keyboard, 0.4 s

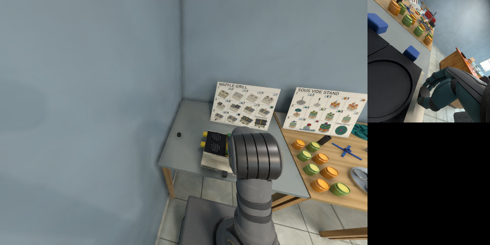R 334 635 276, 1 100 -4, 85 -3 -52, 22, tips 12 20 104, 20 55 105, 6 56 105. Base. Camera 694, 0 71 70, 100 0 0

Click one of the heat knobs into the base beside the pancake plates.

> a1 f7 x15 thumb 1 4 -3 index 0 -2 -1 middle 0 -3 -1
